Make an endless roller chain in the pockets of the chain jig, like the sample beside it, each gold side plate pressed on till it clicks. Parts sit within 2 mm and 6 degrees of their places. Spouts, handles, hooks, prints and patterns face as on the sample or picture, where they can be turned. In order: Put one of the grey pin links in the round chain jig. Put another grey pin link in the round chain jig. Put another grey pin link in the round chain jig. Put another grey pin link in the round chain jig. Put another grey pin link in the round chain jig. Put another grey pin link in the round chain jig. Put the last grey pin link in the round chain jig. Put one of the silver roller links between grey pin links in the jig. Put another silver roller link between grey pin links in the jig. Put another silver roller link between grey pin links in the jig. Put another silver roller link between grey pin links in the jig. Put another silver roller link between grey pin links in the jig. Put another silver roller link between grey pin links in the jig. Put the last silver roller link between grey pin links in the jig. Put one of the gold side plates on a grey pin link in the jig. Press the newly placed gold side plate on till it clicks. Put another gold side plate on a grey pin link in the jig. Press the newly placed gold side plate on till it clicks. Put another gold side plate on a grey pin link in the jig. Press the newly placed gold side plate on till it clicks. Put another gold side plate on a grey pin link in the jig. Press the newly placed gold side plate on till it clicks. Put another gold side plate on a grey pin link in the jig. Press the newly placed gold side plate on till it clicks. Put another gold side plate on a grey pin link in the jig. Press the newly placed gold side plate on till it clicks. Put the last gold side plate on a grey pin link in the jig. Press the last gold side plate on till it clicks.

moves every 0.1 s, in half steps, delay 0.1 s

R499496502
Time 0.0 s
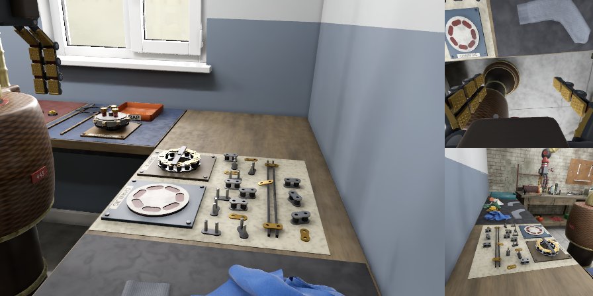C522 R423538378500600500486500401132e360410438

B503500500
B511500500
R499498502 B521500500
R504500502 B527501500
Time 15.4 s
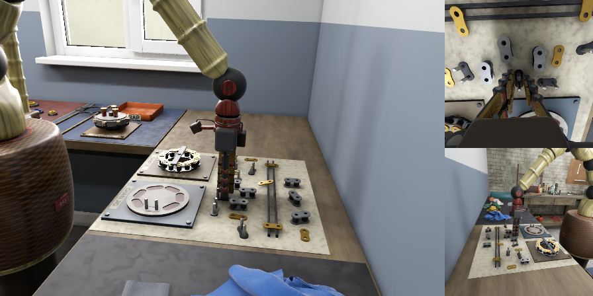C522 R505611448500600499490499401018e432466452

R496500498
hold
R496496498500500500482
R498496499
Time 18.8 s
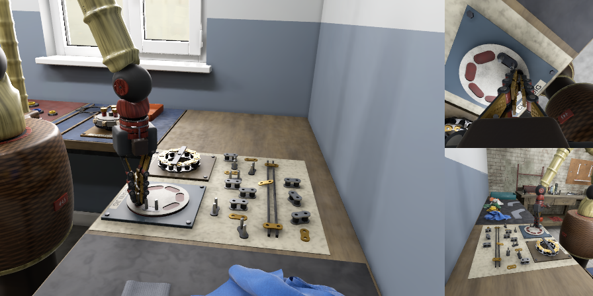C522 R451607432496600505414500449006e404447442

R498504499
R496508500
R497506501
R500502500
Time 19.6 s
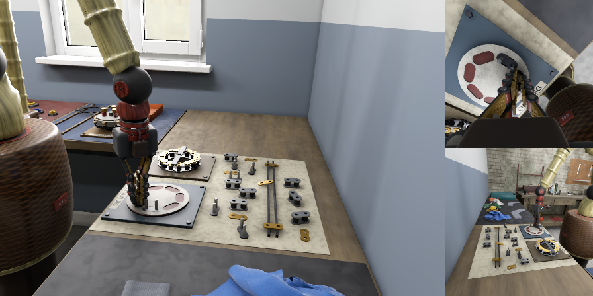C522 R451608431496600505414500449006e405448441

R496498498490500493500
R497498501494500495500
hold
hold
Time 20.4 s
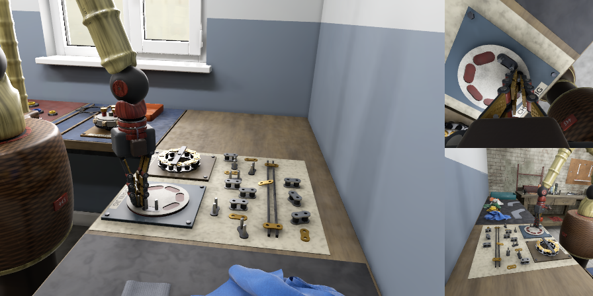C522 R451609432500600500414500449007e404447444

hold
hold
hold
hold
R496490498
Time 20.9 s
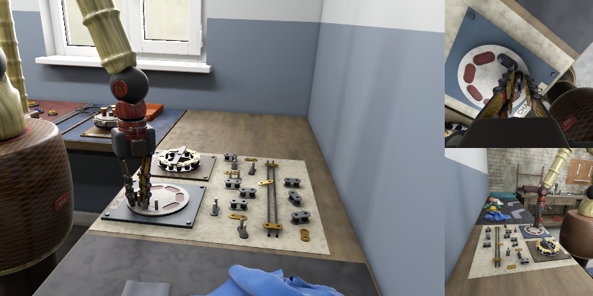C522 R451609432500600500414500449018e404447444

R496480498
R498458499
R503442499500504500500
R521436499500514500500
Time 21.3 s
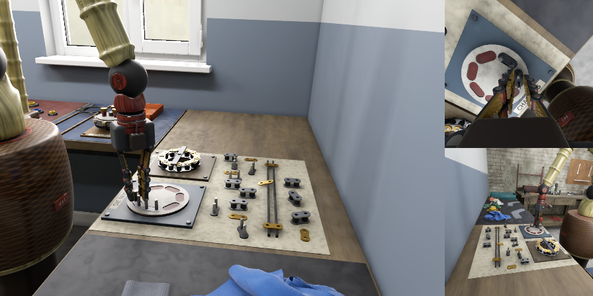C522 R451604432501600500414500449018e401445444

R541446497500524500500
R574466497500532500500
R601486497502538501500
R621500497502542501500
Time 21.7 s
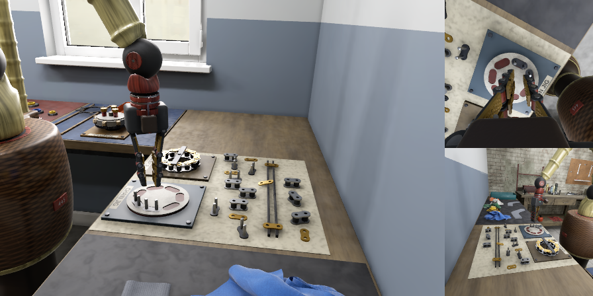C522 R462595431500600499406500466018e399441446

R625508497500542500500
R623518498501542498500
R612526497501540498500
R585530498501536498500
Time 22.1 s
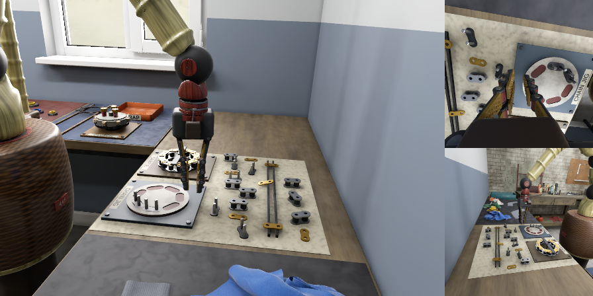C522 R488598431499600500400499496018e415451444

R556528498500530496500
R525518499500520496500
R507508499
hold
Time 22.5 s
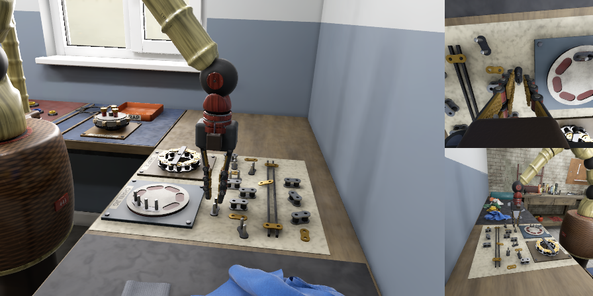C522 R499603431499600500401499514018e425459444

hold
hold
R498504499
R498512499
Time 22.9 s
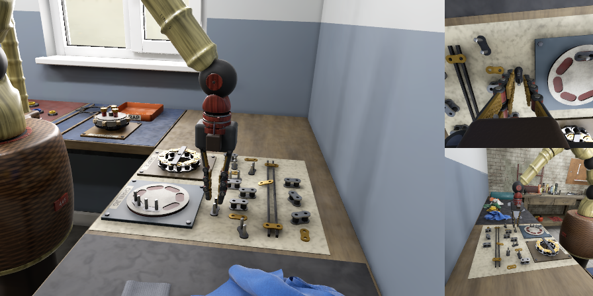C522 R499604431500600500401500514018e426460443

R498526499
R498534499
R496530498
R496520498
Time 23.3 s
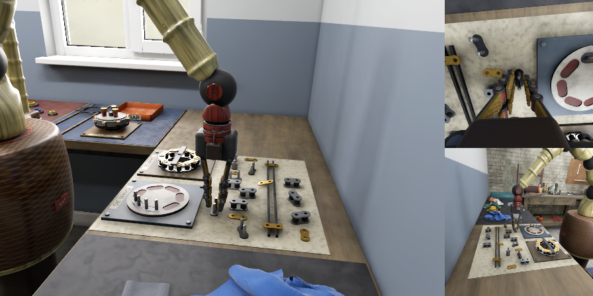C522 R499610431500600500401500514018e428463443

R498506499
hold
hold
R498498499500500500482
R498498499
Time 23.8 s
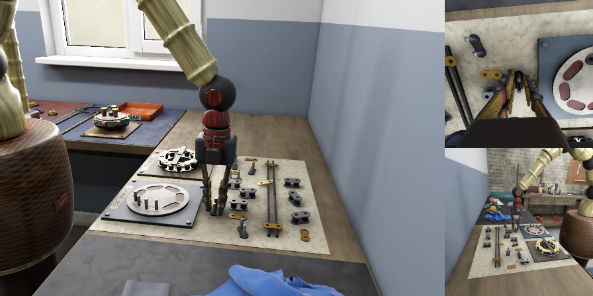C522 R499612431500600500401500514018e429464443

hold
hold
hold
hold
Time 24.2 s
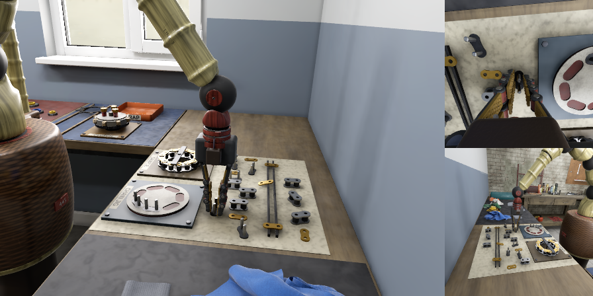C522 R499612431500600500401500514014e429465443

hold
hold
hold
hold
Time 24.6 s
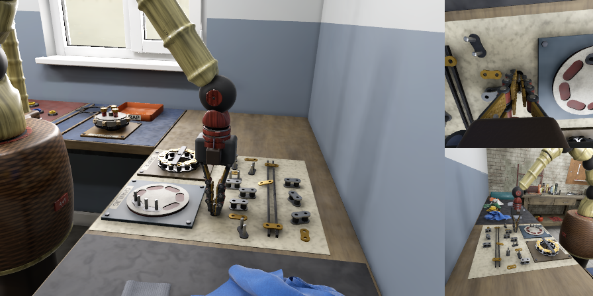C522 R499612431500600500401500514006e429465443

hold
hold
R496490498
R494478499
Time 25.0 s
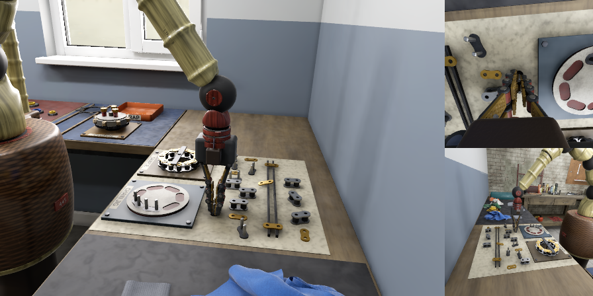C522 R499612431500600500401500514006e429465443

R481456502501504498500
R463438507501508498500
R438434515503510499500
R415444522504510502500
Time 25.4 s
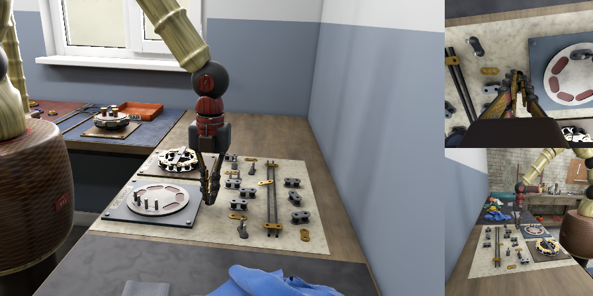C522 R494603432502600500402501518006e424458444

R399464523504510502500
R393484525505510503500
R391502526506512501500
R392510527504512500500
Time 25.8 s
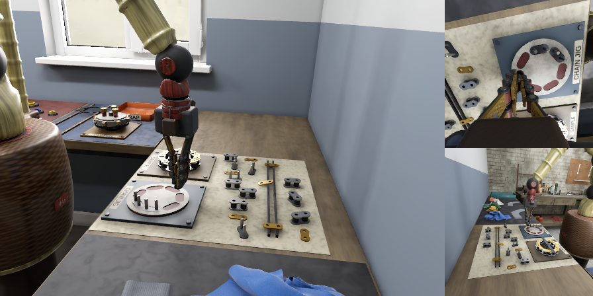C522 R474597437502600503403501525006e409447446

R393522525504510502500
R403532523504510502500
R426536516504510500500
R451532510503508499500
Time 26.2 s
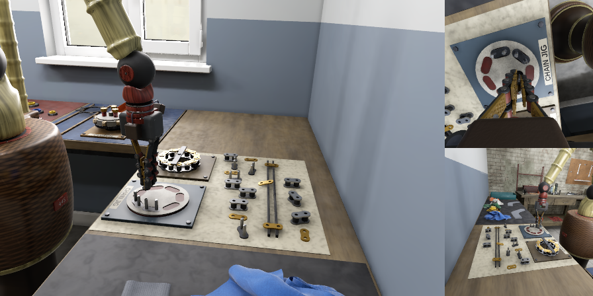C522 R453603442502600505405500533006e400443448

R474520503502506501500
R488510501
hold
R498498499
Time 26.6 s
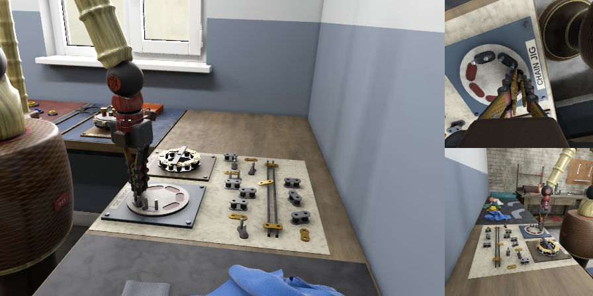C522 R448607443502600506407500536006e400445448

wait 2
R498502499
R500508500
R498508499
R496502498
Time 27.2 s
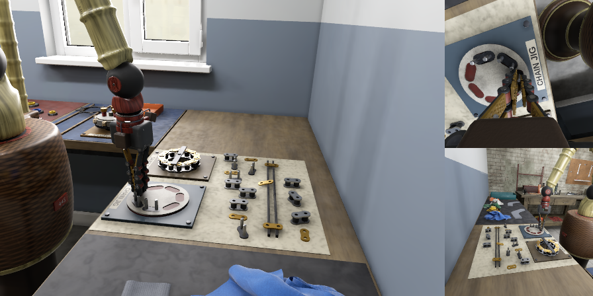C522 R449608443502600506407500536006e401445448

R495498496
R496498494
R497498496496500500500
R498498499492500503500
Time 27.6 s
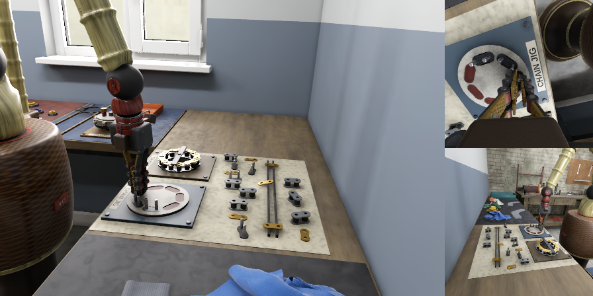C522 R448609443502600507407500536006e401446447

R500500500490500502500
R500500500493500501500
hold
R501498498500500500500
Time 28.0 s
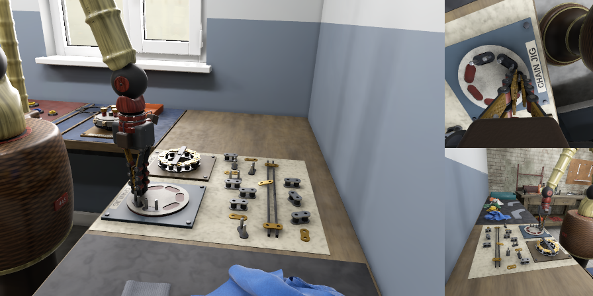C522 R448609443501600500407501536006e402446450

hold
hold
R498498499
hold
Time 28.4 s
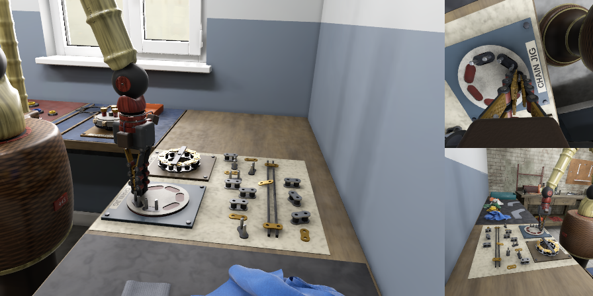C522 R448609443500600500407500536006e403446450

hold
hold
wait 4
R498496499500500500512
hold
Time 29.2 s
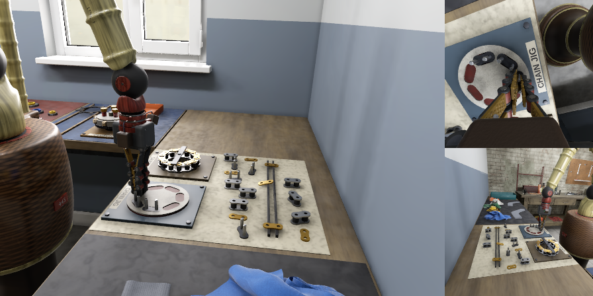C522 R448609443500600500407501536006e403446450

hold
hold
hold
hold
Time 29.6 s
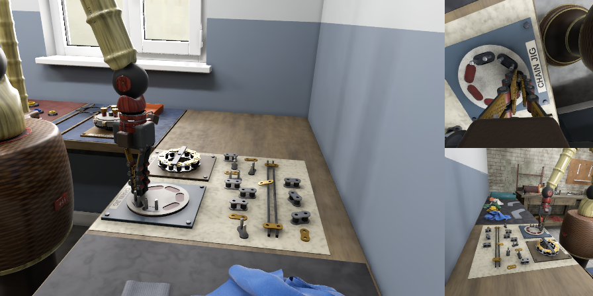C522 R448609443500600500407500536009e403446450

hold
hold
R498492499
R498484499
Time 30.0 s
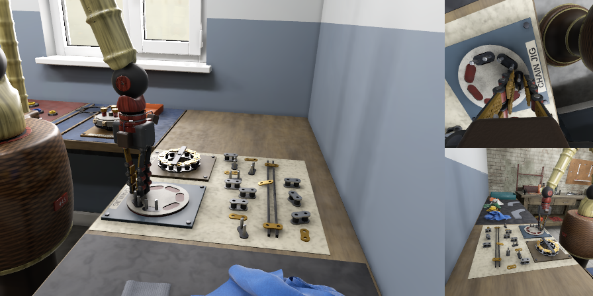C522 R448609443500600500407500536018e402446450

R499466497
R499452497
R499452497
R501464498500498500500
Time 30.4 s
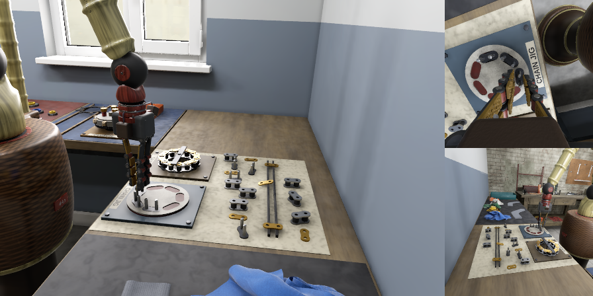C522 R449602443501600500407501536018e398442451

R516478490500492500500
R536490479502486501500
R565498465502482501500
R592498450500478500500
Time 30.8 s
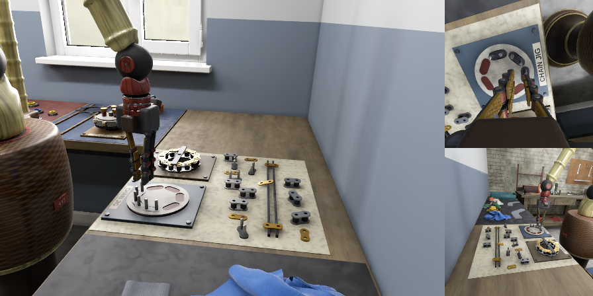C522 R454598441500600500404500529018e396441450

R607498442498476499500
R612496440498476499500
R615496439500478500500
R615496439501478498500
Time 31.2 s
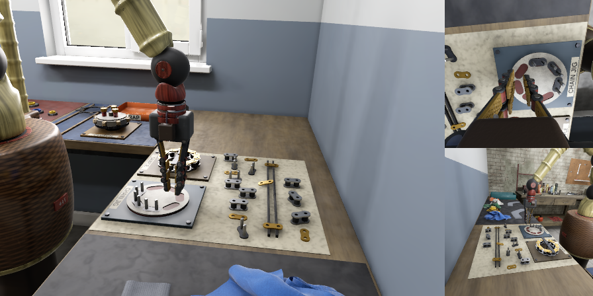C522 R477598429500600500401500513018e409447444

R615498439499478497500
R612498440499476497500
R609506443499476497500
R600514448499478497500
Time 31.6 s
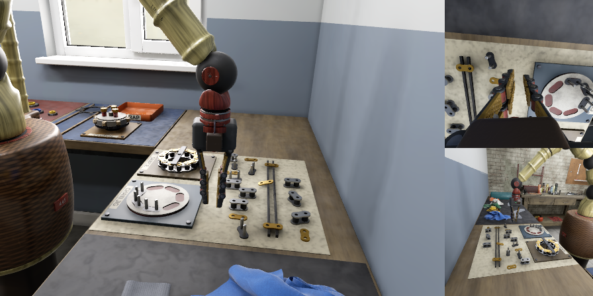C522 R501599417499600501400499497018e423458438

R577518459499480497500
R550518473497482496500
R524512487
R508504497499496497500
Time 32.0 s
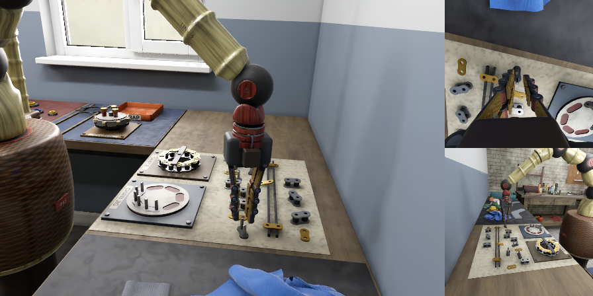C522 R516603409499600500401500483018e434470432

hold
hold
hold
hold
hold
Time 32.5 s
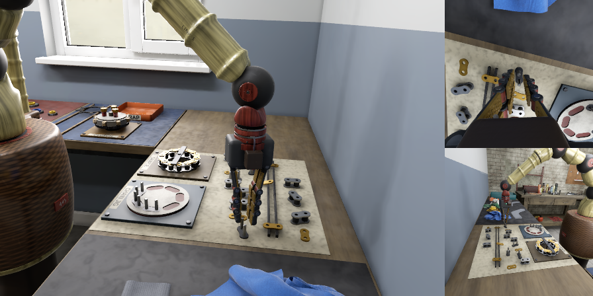C522 R516604409500600500402500482018e435471432

R497498501
hold
R497496501
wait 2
R497504501
R499514502
R499526502
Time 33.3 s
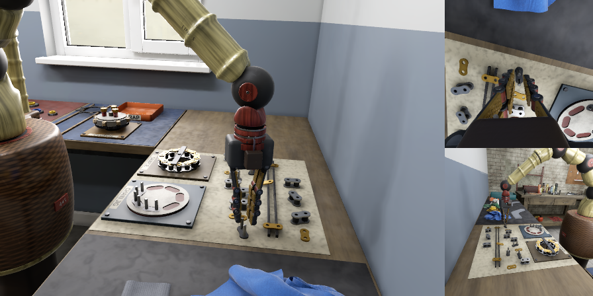C522 R516604409500600500402500482018e435471432

R497532501
R497530501
R498518499
R497506501
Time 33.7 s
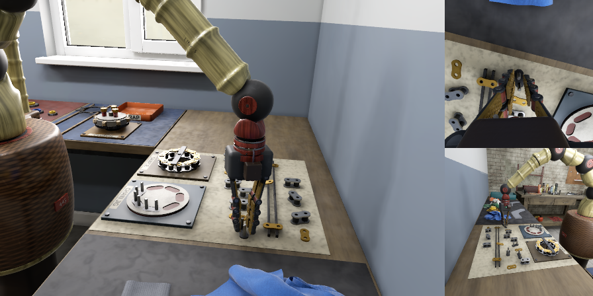C522 R516611409500600500402500482018e437475432

R496500500
hold
R498498499500500500482
hold
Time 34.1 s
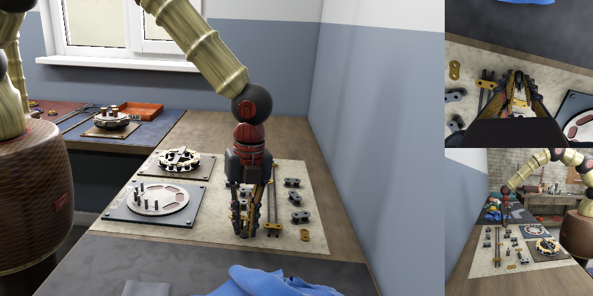C522 R516612409500600500402500482018e437476432

hold
R497496501
hold
hold
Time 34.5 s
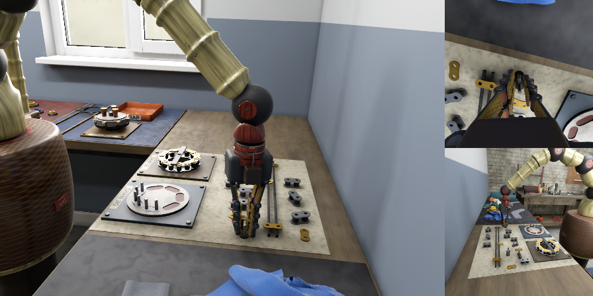C522 R516612409500600500402500482013e437476431

hold
hold
hold
hold
